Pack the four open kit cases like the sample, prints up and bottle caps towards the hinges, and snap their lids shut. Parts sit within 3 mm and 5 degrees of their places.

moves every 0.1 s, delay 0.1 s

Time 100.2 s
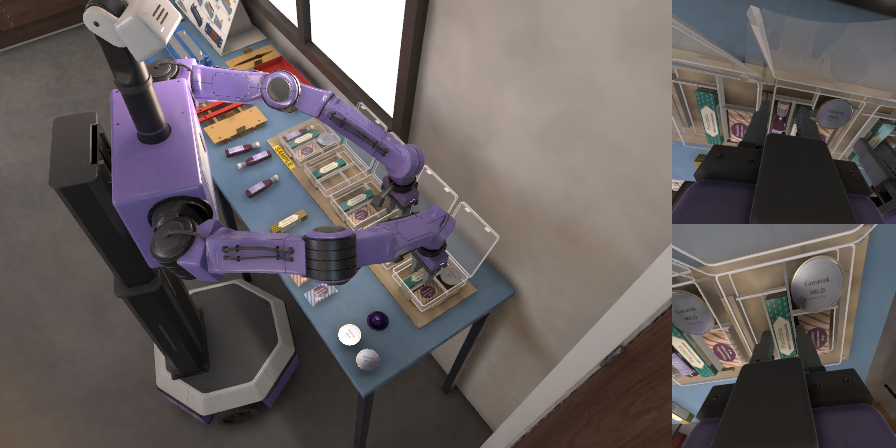C554 R558790420500600499555500416034e501694375 L544786465500600500556500417040e471707499

R498474498500499500500 L497486499
R491476486500494500500 L486487491499500502500
R481487471500489500500 L472493482497501505500e500483511
R472497456500484500500 L458498471495501508500e499483513
R467500449500481501500e476496444 L450499466494501510500
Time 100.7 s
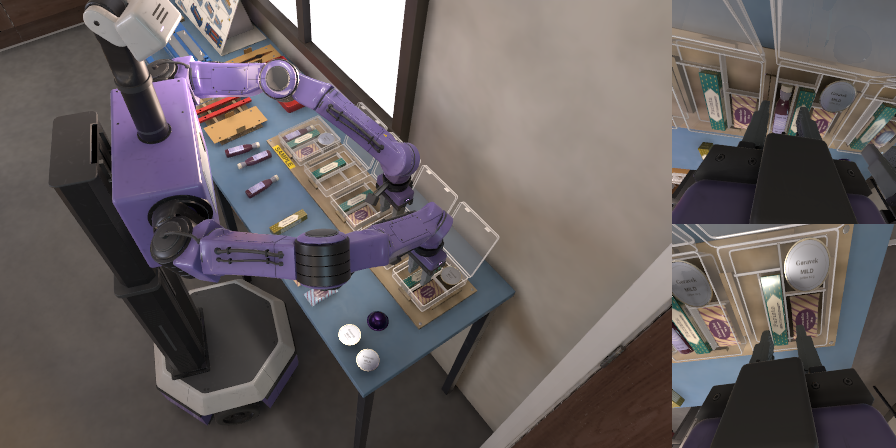C554 R554783414500600499562499422034e498688369 L538782460497600498555500417040e471701501

R464501445500479501500e470500441 L446500464493501511500
R464502444500479501500e465507441 L445500464493501511500
R464502445500479500500e460510443 L445501464493501512500
R463503445500479501500e455519444 L445501464493501512500
R463504444499478501500e448529445 L445503464493501512500
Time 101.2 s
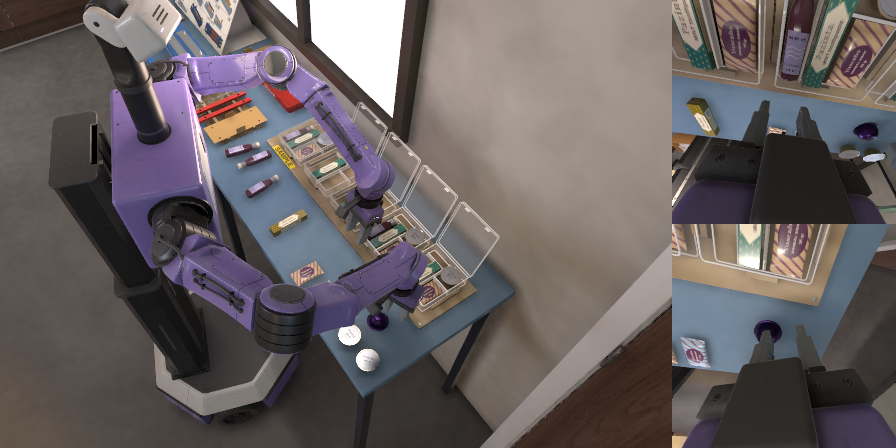C554 R538783388501600500584499446034e484688342 L513782444480597488554501416040e471695505

R464506445499479501500 L446504464493501511500
R468508452499483500500 L453506469494501508500
R474509461499489500500 L461507474496501506500
R482508474499494501500 L474506483
R490506485 L485505491499500502500
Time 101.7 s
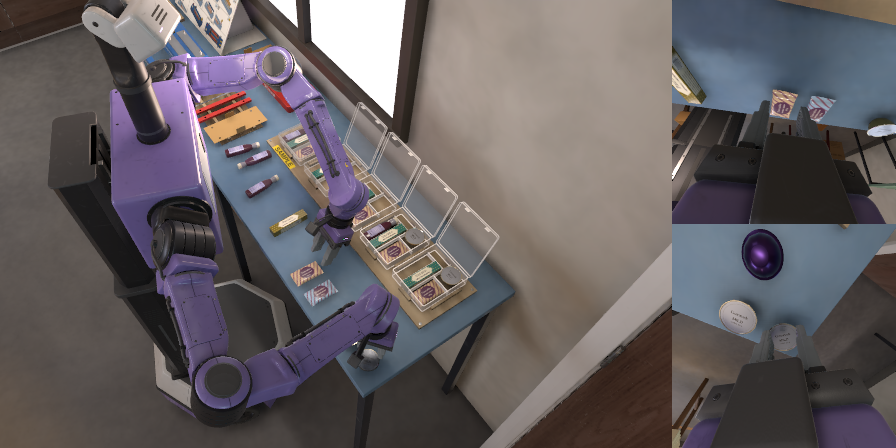C554 R523786366501600501595499470034e458709320 L492785429467592480552500415040e470695504

hold
L499501500
R499500499
R499500499
hold
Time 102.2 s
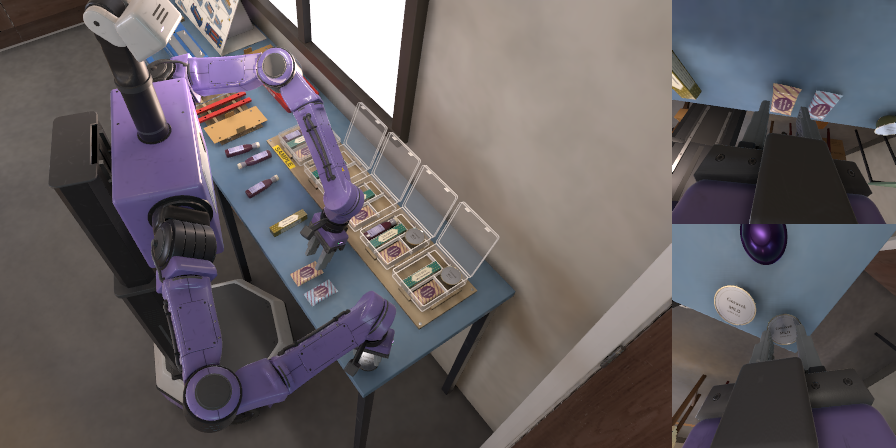C554 R521787364500600500596500472034e453716319 L489786428466592480553500415040e470695503

R500500500500500500533 L500500500500500500516
hold
hold
hold
R500501500 L499502500
R500506500 L499514500
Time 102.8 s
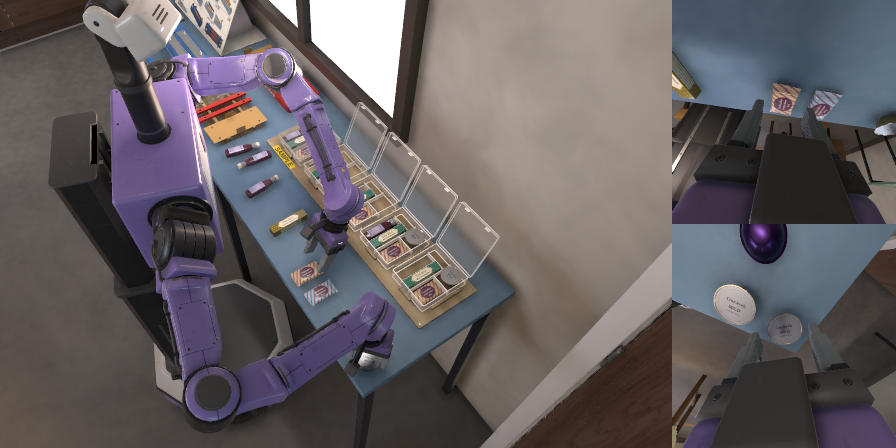C554 R521787364500600500596500472067e452716319 L489786428466592480553501415056e470695503

R500511500 L500526500499501500500e503519496
R501512500 L500527499e502519497
R501510500 L500520500e502515497
Le501507499
L500503500
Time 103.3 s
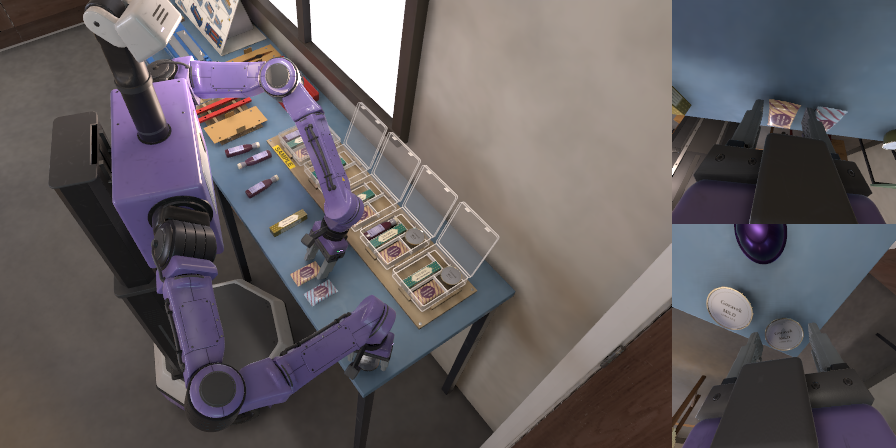C554 R522791364500600500596500472067e454714319 L489795428466592479552500414056e471701501

hold
hold
hold
R500500500501500500480 L500500500500500500480
hold
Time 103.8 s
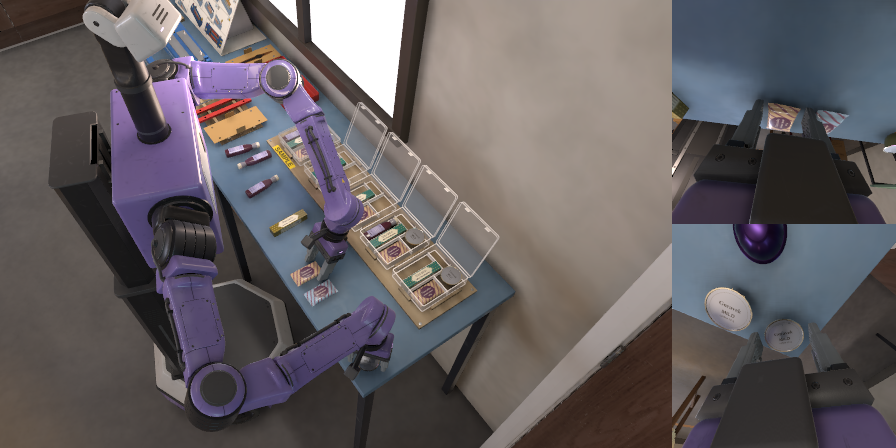C554 R522792364500600500596500472067e454714319 L489795428466592479552500415051e471702501

R500500500500500500500
hold
R500488501 L500491500500500500493
R500467501500500500493 L500475501500500500504
R501459509500502500504 L501466505501500498500
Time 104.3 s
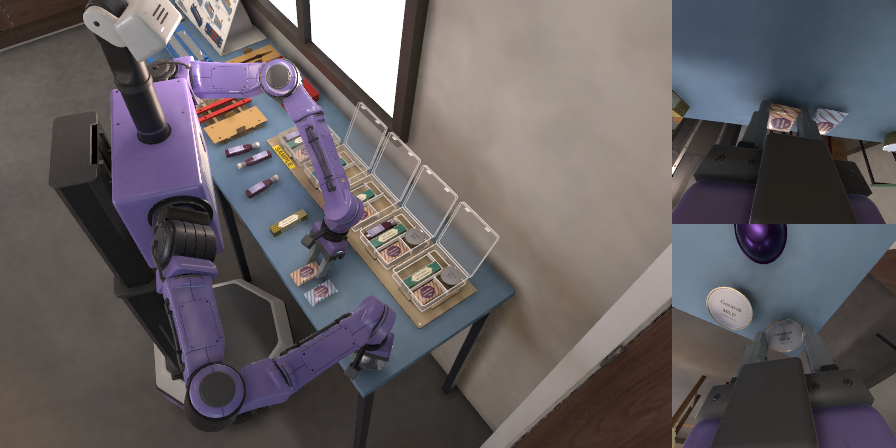C554 R522790364500600500596500472052e454715319 L489794428466592479552500415041e471702501

R502471523500504500500 L502469513502500497500
R504487539500507500500 L504476524503500495500e495474518
R507495551500509500500 L507480533505499494500e493473522
R507497558500510500500 L508482539505499493500e491472524
R507497561501511500500 L508484542506499492500e489472523
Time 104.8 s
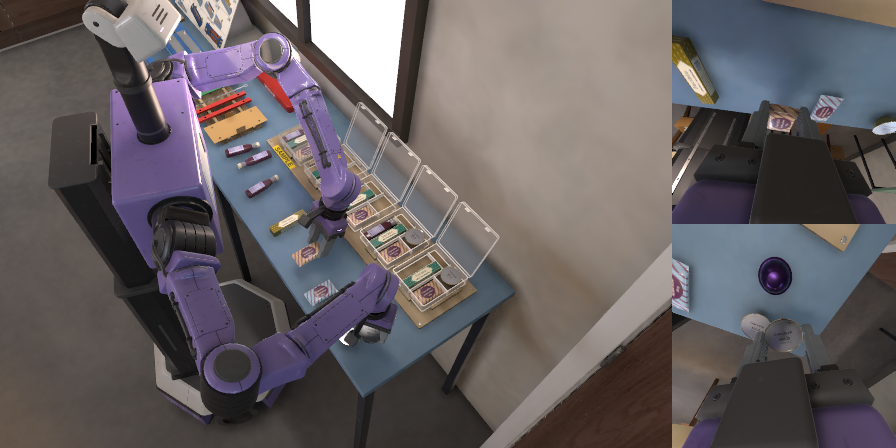C554 R524780378500600499593500463052e462702322 L491781437474595483553500415041e469689508

R506497562501511500500 L508486543506500492500e488475524
R507497562502511500500 L509488543506500492500
R507498562501511499500 L509490544506500492500
R507499562501511499500e533486550 L509492545506499492500
R507498562501511500500 L509493545506499492500
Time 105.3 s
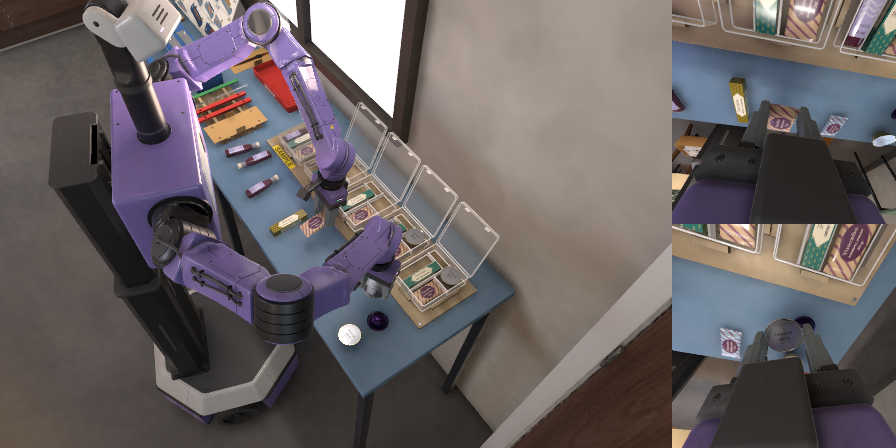C554 R527779406500600499585499447052e484684344 L495775457487599492553500415041e463677519

R507498562502511500500 L508494545505499492500
R507498562501511499500 L509495544505500492500e485486521
R507499562501511499500 L509497545506500492500e485488520
R507499562501511500500 L509498545506499492500e486490518
R507499562501511500500 L509499545506499492500e485490517
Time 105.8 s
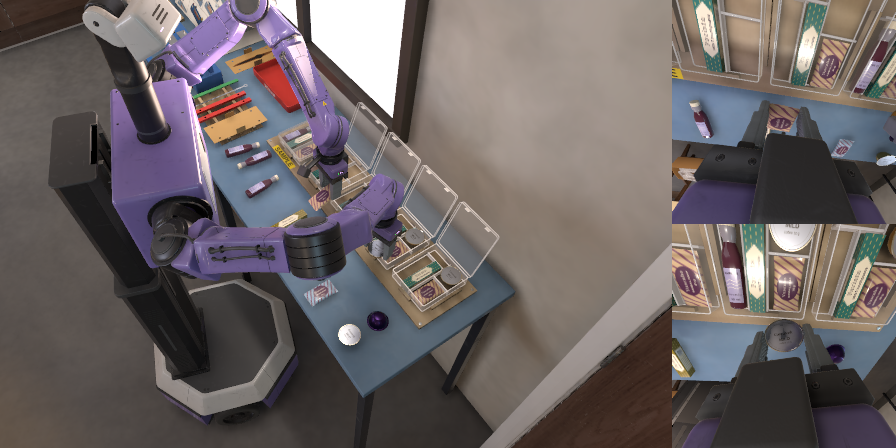C554 R530778435500600499574499433052e495680369 L500773478500600500554500416041e456669529

R507499561501511500500 L509500545505499492500
R507499561501511499500e505510553 L509501545505499492500
R507500561501510499500e503514552 L507502541505499493500
R507501562501510499500e500518553 L506503532504500495500
R507502555501509499500e497518549 L504503521
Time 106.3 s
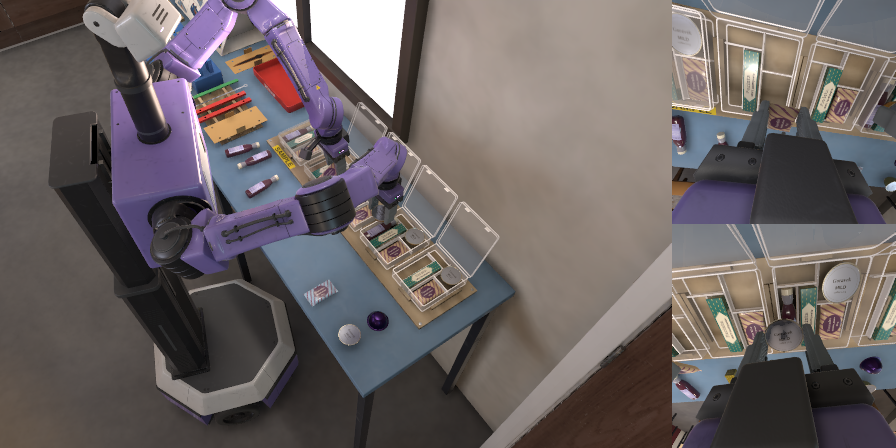C554 R533778463500600499561500421052e499683394 L503773498512599508555500417041e449665537

R506503545501507499500e496519540 L503502512501500499500
R504503530e496514527 L501501505
R502502517
R501500507
hold
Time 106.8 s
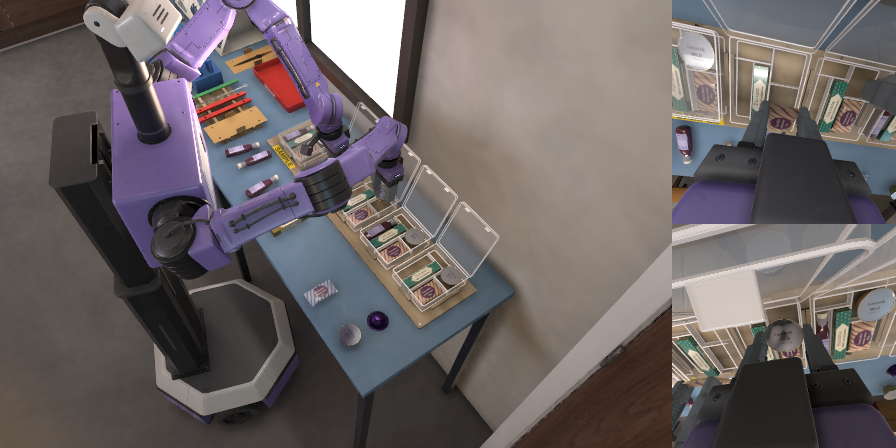C554 R535779479500600500555500417052e498691411 L504774502514599509555500417041e448666539

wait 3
R500500500
hold
hold
R500510500 L500512500
R499519501 L500523501
R500521500 L500528501
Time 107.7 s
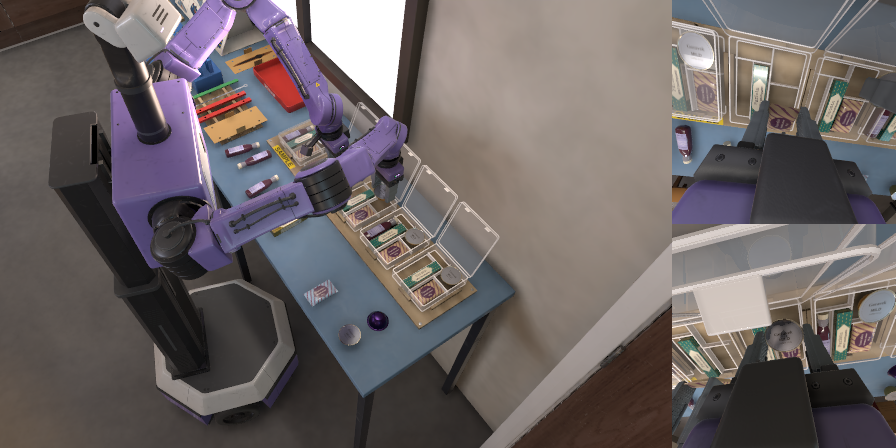C554 R535780479500600500555500417052e498691412 L504775502514599509555500417041e449666538

R501516500 L501523500e511512497
L500517500
R500503500 L500511500
hold
L500502500
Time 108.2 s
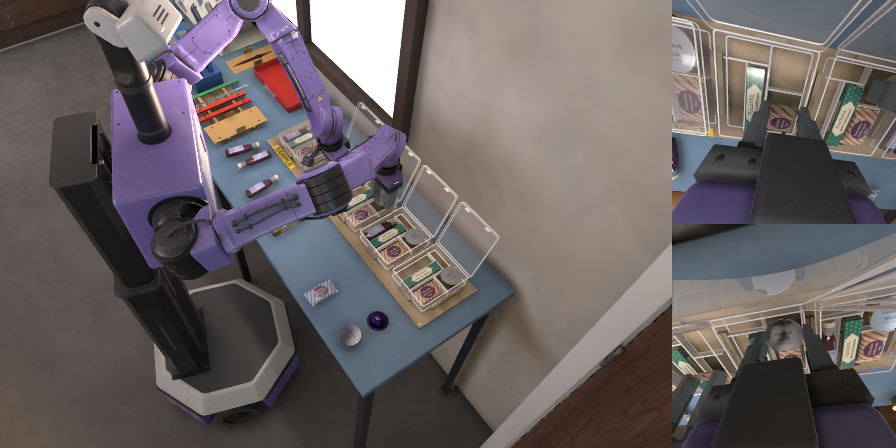C554 R535786479500600500555500417052e498695413 L505785503513599509555500417041e453671537

hold
hold
R499500500500500501512 L499501500500500500513
hold
hold
hold
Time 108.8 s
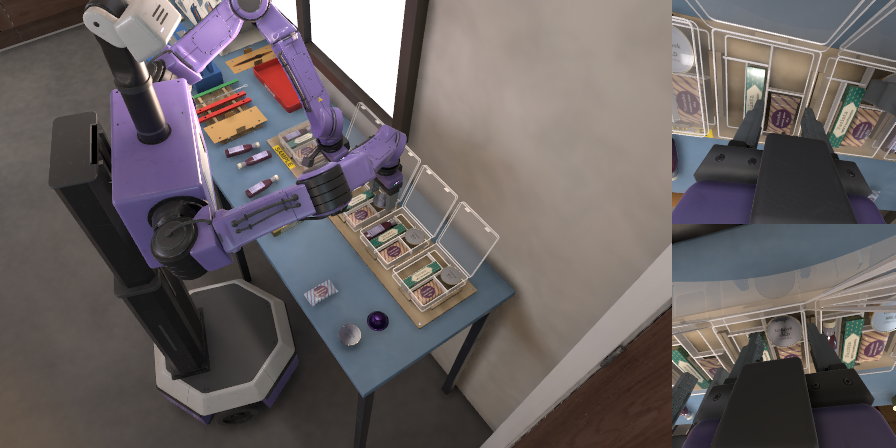C554 R535787479500600500555500417064e498695413 L504786503513599509555500417054e454671537

R500495500 L500495499
R500488500 L500488499
R492483503499500501500 L495483504500501502500
R478483508498500502500 L485484512499504505500
R462486514497500504500e494487507 L473487521498507508500e477499532
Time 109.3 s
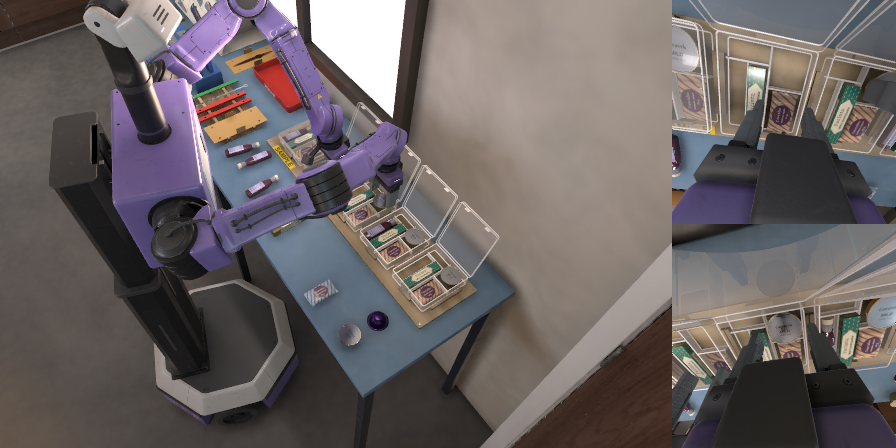C554 R535783480499600500555500417064e498693413 L504783503513599509555500416054e452669537

R450488519496500505500e492488511 L464490529496509511500
R443490521496500507500 L459492533496510512500
R441492522496500507500 L457493533495510513500
R440494522495500507500 L457494532495510513500
R440495522495500507500e486497523 L457496533495510513500e463511533
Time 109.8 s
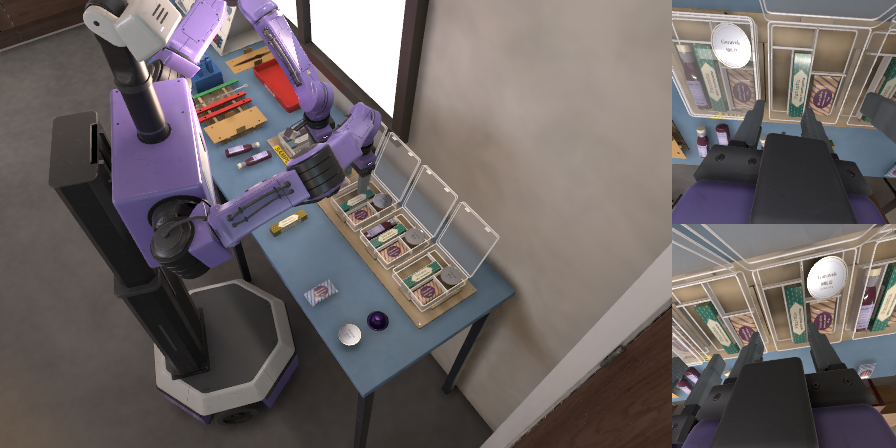C554 R513778488491599494555500417064e494687419 L489778515498600503543503410054e438670554

R440497522495500507500e486501523 L457498534495510513500e462513531
R440499522496501507500e486503523 L456500534494511513500e462515528
R444501521496501507500e485505523 L460501531495509511500e464514522
R452502518497500505500e490510518 L465502527496507508500
R465503513e495512512 L474503520498504505500
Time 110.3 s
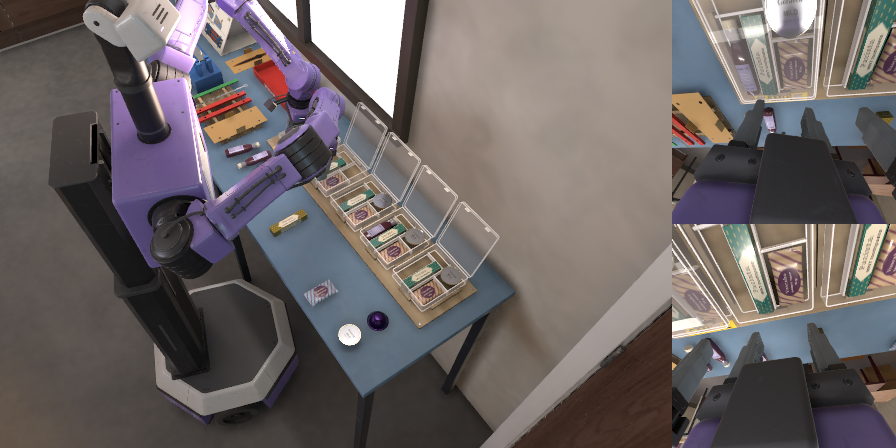C554 R485777498481597487554500416064e487687430 L469776531480598495527501404054e420676568

R478503508 L484503513
R490502503500500501500 L493502507
R497501501 L498501503
hold
R500500500 L499500500500500501500
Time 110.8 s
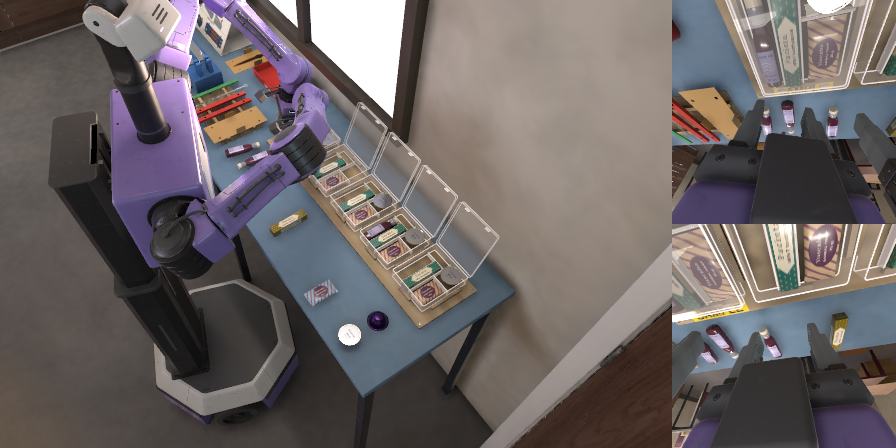C554 R475778502478597485555500416064e485690433 L462777537476597494523500403054e412678572

hold
L500500500
hold
hold
B497500505
